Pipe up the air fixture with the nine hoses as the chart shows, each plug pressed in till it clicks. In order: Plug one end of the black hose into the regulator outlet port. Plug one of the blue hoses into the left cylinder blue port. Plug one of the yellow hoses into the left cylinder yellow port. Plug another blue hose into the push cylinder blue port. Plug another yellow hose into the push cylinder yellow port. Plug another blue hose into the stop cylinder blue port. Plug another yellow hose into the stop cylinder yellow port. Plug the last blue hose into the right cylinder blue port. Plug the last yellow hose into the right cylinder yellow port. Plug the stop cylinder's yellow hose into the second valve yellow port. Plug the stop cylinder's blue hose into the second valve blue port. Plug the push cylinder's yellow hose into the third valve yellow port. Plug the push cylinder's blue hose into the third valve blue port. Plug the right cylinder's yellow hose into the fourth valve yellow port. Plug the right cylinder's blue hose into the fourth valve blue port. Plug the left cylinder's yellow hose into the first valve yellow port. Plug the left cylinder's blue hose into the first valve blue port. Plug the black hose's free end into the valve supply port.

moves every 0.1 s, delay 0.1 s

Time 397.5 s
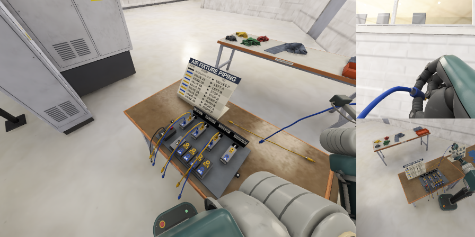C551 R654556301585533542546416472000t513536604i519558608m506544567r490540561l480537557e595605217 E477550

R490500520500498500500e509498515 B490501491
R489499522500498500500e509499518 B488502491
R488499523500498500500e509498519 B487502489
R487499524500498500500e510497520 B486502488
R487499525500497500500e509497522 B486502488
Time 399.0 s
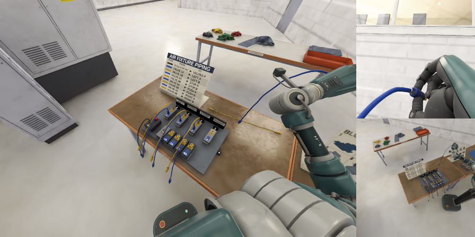C551 R633556343578533553550416479000t513536604i519558608m506544567r490540561l480537557e608597252 E477550

R484500525500497501500 B485502487
R484498523 B486502488
R484498522500498500500e504486521 B486502488
R484499521500497500500e504485518 B487502489
R486499518 B488502490
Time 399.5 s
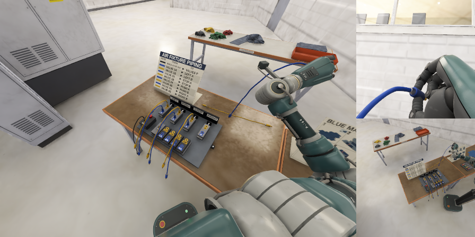C551 R625556357576533556551416482000t513536604i519558608m506544567r490540561l480537557e610590264 E477550

R488499516500498500500 B489501491
R488499515500498500500 B490501492
R490499513 B492501493
R491499510500499500500 B493501494
R492499508 B494501495
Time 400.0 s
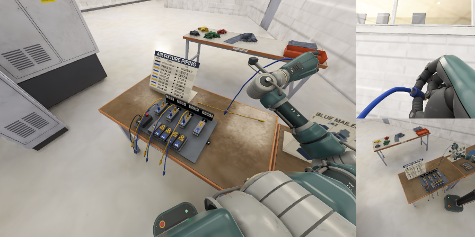C551 R619556366574533558551416483000t514536604i519558608m506544567r490540561l480537557e610584272 E477550

R494499505500499500500 B496501497
R496499503 B497500498
hold
R499499500
hold
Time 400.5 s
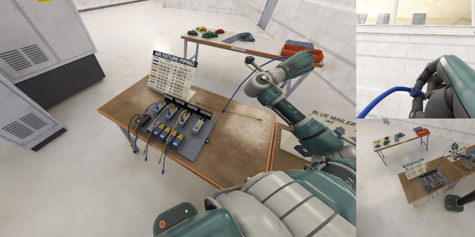C551 R617556368573533559551416484000t514536604i519558608m506544567r490540561l480537557e611581275 E477550

hold
hold
hold
hold
hold
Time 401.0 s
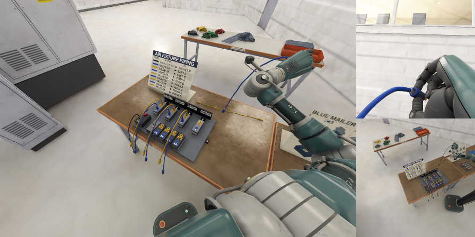C551 R617556368573533559551416484000t514536604i519558608m506544567r490540561l480537557e611581275 E477550

hold
hold
hold
hold
hold
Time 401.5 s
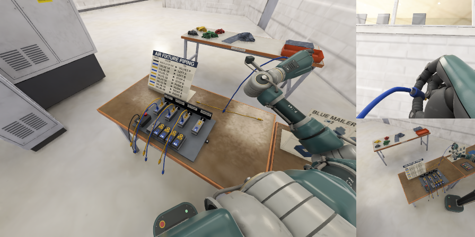C551 R617556368573533559551416484000t514536604i519558608m506544567r490540561l480537557e611581275 E477550

hold
hold
hold
hold
hold
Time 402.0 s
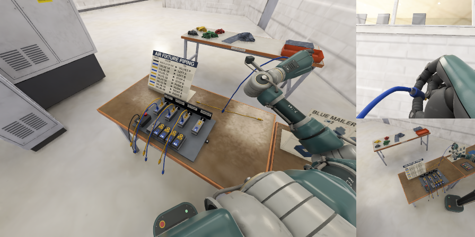C551 R617556368573533559551416484000t514536604i519558608m506544567r490540561l480537557e611581275 E477550

hold
B496499498
B486496492
B472491483
B459487476
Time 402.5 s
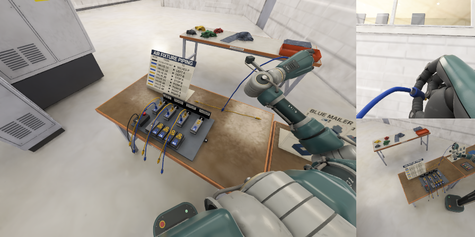C551 R618556368574533559551415484000t514536604i519558608m506544567r490540561l480537557e611581274 E477550

B451485472
B450485471
B456487474
B467490480
B480494488
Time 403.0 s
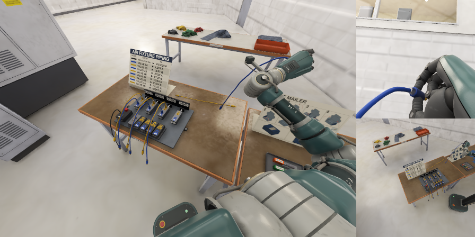C551 R617556368573533559552416483000t514536604i519558608m506544567r490540561l480537557e608582278 E477550

hold
hold
hold
hold
hold
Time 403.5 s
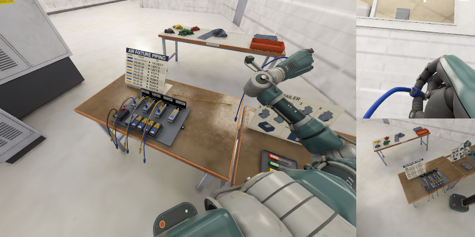C551 R617556368573533559551416484000t514536604i519558608m506544567r490540561l480537557e611581274 E477550

hold
hold
hold
hold
hold
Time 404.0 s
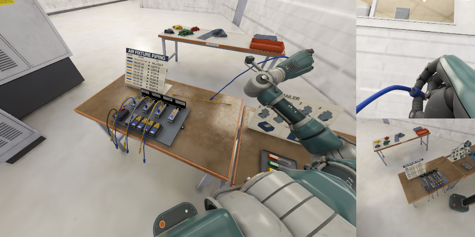C551 R617556368573533559551416484000t514536604i519558608m506544567r490540561l480537557e611581275 E477550

hold
hold
hold
hold
hold
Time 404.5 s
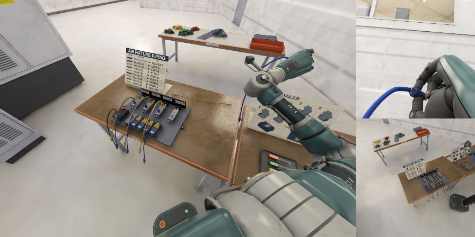C551 R617556368573533559551416484000t514536604i519558608m506544567r490540561l480537557e611581275 E477550

hold
hold
hold
hold
hold
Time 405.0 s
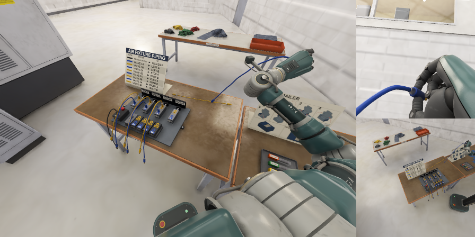C551 R617556368573533559551416484000t514536604i519558608m506544567r490540561l480537557e611581275 E477550

hold
hold
hold
hold
hold
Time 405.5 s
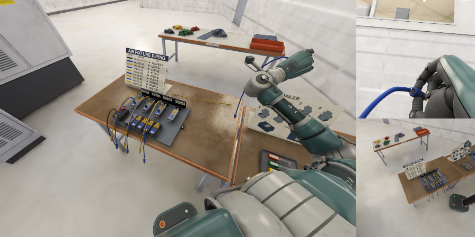C551 R617556368573533559551416484000t514536604i519558608m506544567r490540561l480537557e611581275 E477550

hold
hold
hold
hold
R490500497501497500500
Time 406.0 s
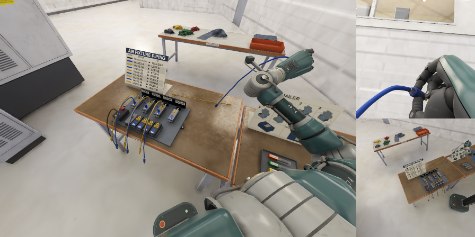C551 R617556368573533559551416484000t514536604i519558608m506544567r490540561l480537557e611581275 E477550

R480500497501493500500
R470500496502490501500
R464500496503488501500e500504496
R458500496503485501500e501501496
R454501496503484500500
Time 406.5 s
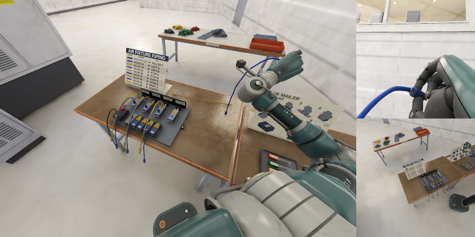C551 R603556368562532571554417490000t514536604i519558608m506544567r490540561l480537557e610583274 E477550

R452501495503484500500
R452501495503483501500e498502501
R452501496503483501500e501498502
R452501496504483501500e500496505
R453501498504483501500e498496508
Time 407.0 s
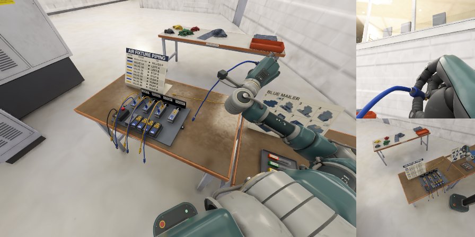C551 R577557366537528589556417502000t514537604i519558608m506544567r490540561l480537557e610582275 E477550

R453502501503483501500e496497511
R453503504503484501500e494501514
R453503505503484501500
R453504505503484501500
R453504503503483500500
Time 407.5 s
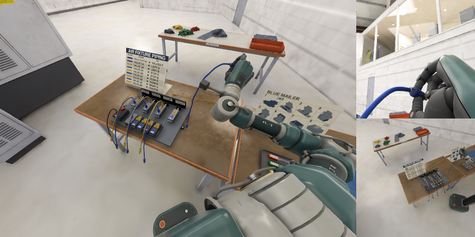C551 R551558368509522597556418514000t514537604i519558608m506544567r490540561l480537557e607583282 E477550

R453503500503483500500e487517508
R453504498502484501500e486516509
R453505496502484501500e485517507
R453506494502484501500e485517506
R454508491501485501500e485517505
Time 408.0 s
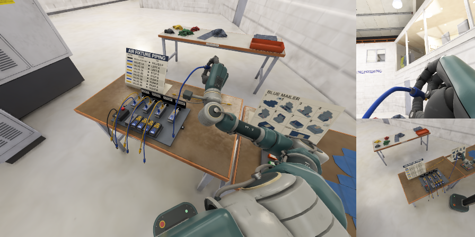C551 R525560368479518596551418526000t514537604i519558608m506544567r490540561l480537557e598594288 E477550

R455510489500486500500e484516504
R456511488500486500500e484516503
R456512488500486501500e484515503
R456514492499486501500e482515504
R455515496499486501500e481514506
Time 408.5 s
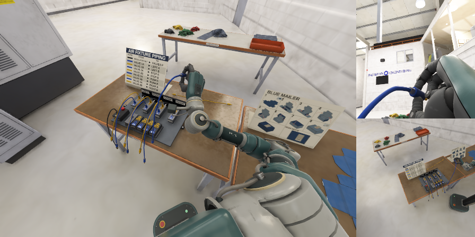C551 R500566362455517588543418538000t514537604i519558608m506544567r490540561l480537557e588604291 E477550

R455517499499487501500e480513506
R456518499499487501500e480511505
R461524497498488501500e483512501
R468532496496490502500e486513496
R479540496494494503500e491514489
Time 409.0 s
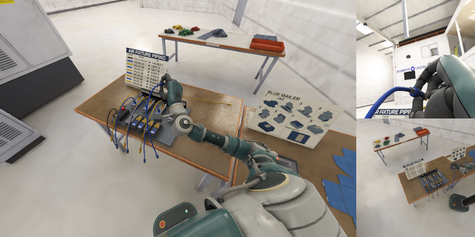C551 R477577361436518575535420549000t514537604i519558608m506544567r490540561l480537557e577612293 E477550

R489545496493497503500e495513485
R495548496492499504500e498512483
R498548496491499504500
R500548498490500504500
R503547500488500504500
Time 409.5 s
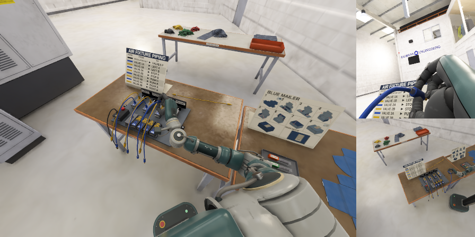C551 R472602359431524569538431562000t514537604i519558608m506544567r490540561l480537557e573619285 E477550

R508540505486500504500e505501493
R512533509484500505500e509496499
R515526513483500505500e511493502
R516522514483500504500e513490504
R516519514484499504500e513488507
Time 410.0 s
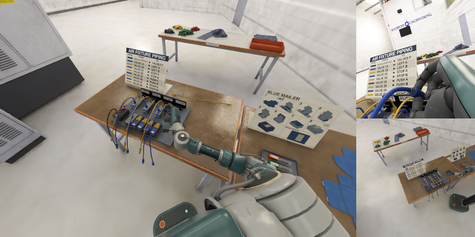C551 R478622364429536560543454578000t514537604i519558608m506544567r490540561l480537557e576620282 E477550

R517520514484499505500e514487508
R520524516483500505500e514486507
R522528517484499505500e513485507
R522529517486498504500
R521528516489499504500
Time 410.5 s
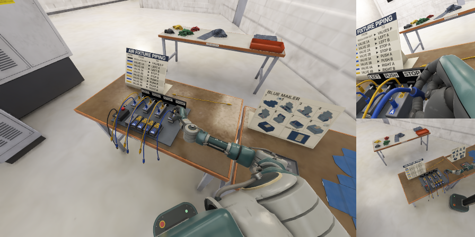C551 R487636373424545546543483589000t514537604i519558608m506544567r490540561l480537557e582614285 E477550

R518524513492499503500
R514521509493499503500
R511516507495499502500
R508512505496500501500
R505507503497500501500
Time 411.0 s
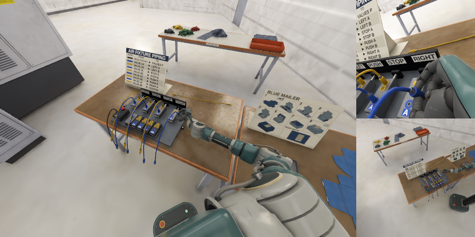C551 R495648379420547538542498591000t514537604i519558608m506544567r490540561l480537557e585611286 E477550

R503503501
R502501500
hold
hold
hold
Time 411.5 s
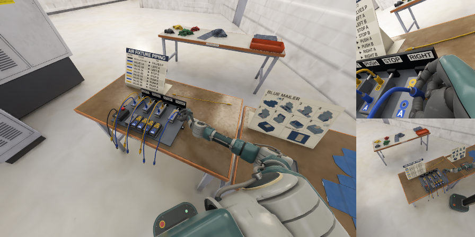C551 R497650380420547537542500591000t514537604i519558608m506544567r490540561l480537557e585610286 E477550

hold
hold
R499499498
R500499497
hold
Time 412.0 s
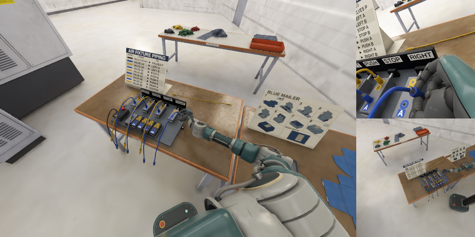C551 R497650380420547537542500591000t514537604i519558608m506544567r490540561l480537557e585610286 E477550

hold
R499499499
hold
hold
hold
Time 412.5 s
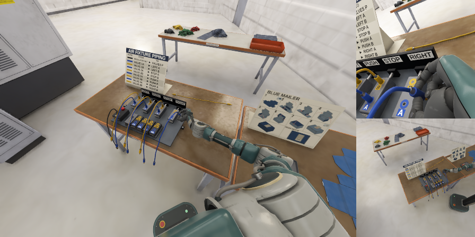C551 R497650380420547537542500591000t514537604i519558608m506544567r490540561l480537557e585610286 E477550

hold
R490502505496500504500
R480504511492500508500e487497520
R475504514490500509500e483497523
R477505514490500508500e483498520
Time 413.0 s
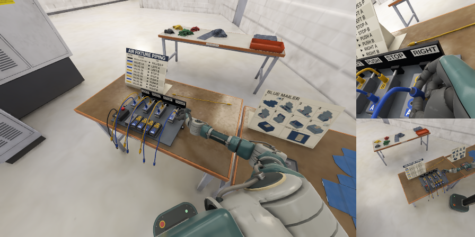C551 R491651383416544534541510591000t514537604i519558608m506544567r490540561l480537557e582610290 E477550

R481506510492500507500e484499515
R486506506495500506500
R493504503497500503500
hold
hold
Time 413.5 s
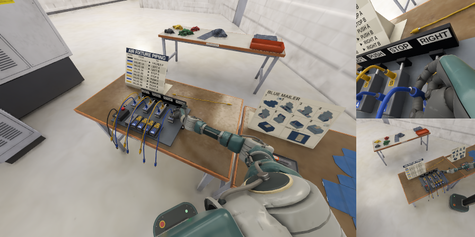C551 R483654387412538529539524589000t514537604i519558608m506544567r490540561l480537557e574610297 E477550

hold
hold
hold
hold
R499501498
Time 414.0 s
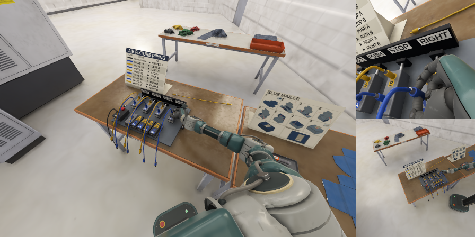C551 R483654387412539529540524589000t514537604i519558608m506544567r490540561l480537557e574610297 E477550

R498505497499499500500
R498507497
R499507498
R499507498499500500500
R499507499l500499500
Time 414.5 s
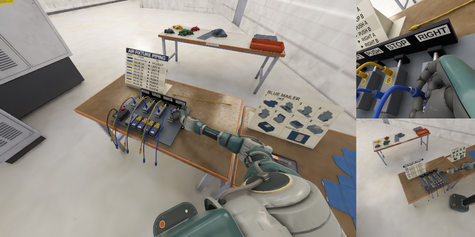C551 R483657387412539528539525589000t514537604i519558608m506544567r490540561l480537557e573611297 E477550

R499507499
R500506498
hold
R500505498
hold
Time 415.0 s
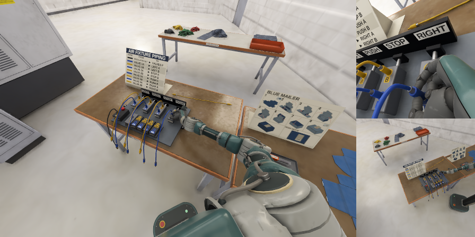C551 R483658387412539527539525589000t514536604i519558608m506544567r490540560l480536557e573612297 E477550

hold
R499506498
hold
hold
hold
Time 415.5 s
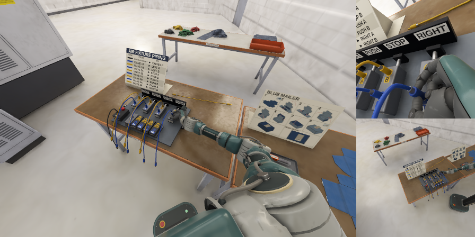C551 R483658388412539528539524589000t514536604i519558608m506544567r490540560l480536557e572612297 E477550

hold
hold
hold
hold
R500506497501500501500
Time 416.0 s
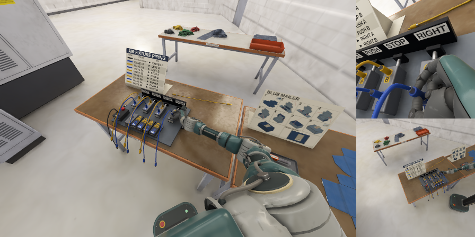C551 R483658388412539528539524589000t514536604i519558608m506544567r490540560l480536557e572612297 E477550

R500506497503500501500
R499506497500499498500
R499505498497498493500
R500505498495498491500
R500504498494498490500
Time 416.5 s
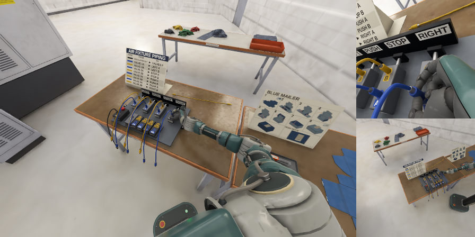C551 R483659387414544526538521590000t514536604i519558608m506544567r490540560l480536557e573611298 E477550

R501504498494497489500
R501504498495497489500
R501504498495498489500
R501503497494498489500
R501503497494497489500
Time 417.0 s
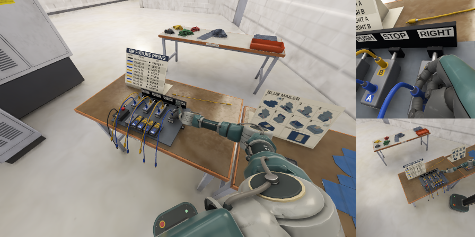C551 R483659387423562518539522590000t514536604i519558608m506544567r490540560l480536557e574601307 E477550

R502504497495497490500
R502504497499499497500
R502505497502501504500
R502505497501502504500
hold
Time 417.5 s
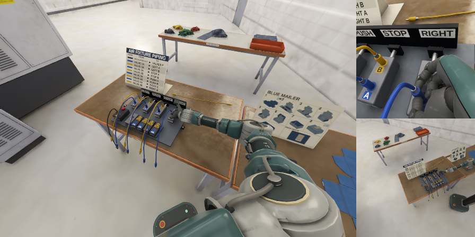C551 R483659387426565515538522590000t514536604i519558608m506544567r490540560l480536557e573598309 E477550

hold
R502505497500500500500
R503507496502500502500
R503510495504500504500
R503513495503500502500
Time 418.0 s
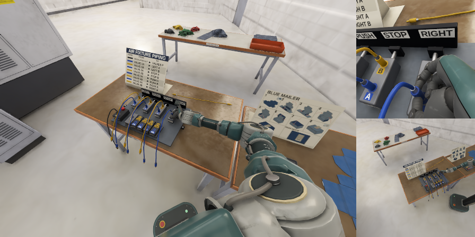C551 R483659387423562517537521590000t514536604i519558608m506544567r490540560l480536557e574600308 E477550

R503516496
R503518496499501499500
R503519496
R503520496
R503520496
